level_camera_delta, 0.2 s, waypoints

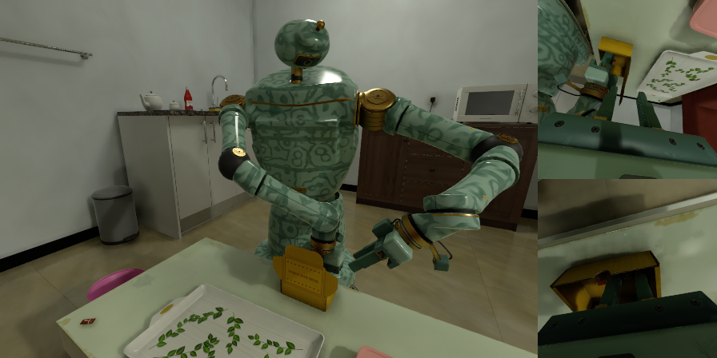R 138 479 588, -5 100 -8, 85 0 -53, 23. L 197 320 481, -60 71 37, -53 0 -85, 34. Base. Camera 495, 0 26 97, 100 1 0

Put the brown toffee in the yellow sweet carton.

R484440505500500500500 L500500500 B500500500
